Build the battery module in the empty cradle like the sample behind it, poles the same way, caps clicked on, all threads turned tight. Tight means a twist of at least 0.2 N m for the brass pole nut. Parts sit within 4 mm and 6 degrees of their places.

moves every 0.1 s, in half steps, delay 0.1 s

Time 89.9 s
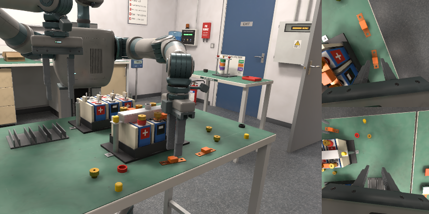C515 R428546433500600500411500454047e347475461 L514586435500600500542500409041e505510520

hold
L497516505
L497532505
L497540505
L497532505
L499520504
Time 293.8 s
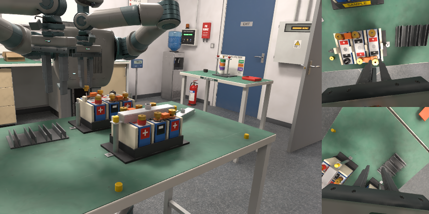C515 R418547451500600500405500530044e334481460 L422555523500600500426500433023e505475529

L503504503
L503508503
L503512503
L502512501
L501512502
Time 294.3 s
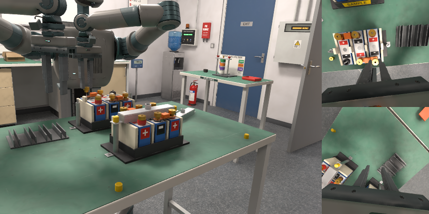C515 R418547451500600500405500530044e334481460 L422556523500600500426500433023e506476528

L501510502
L501510502
L501510502
L501510502
L501508502
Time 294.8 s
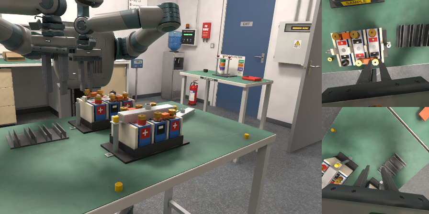C515 R418547451500600500405500530044e334481460 L422559523500600500426500433023e506478528

hold
hold
L501498502
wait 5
L501498502500548500500
L501498502500596500500
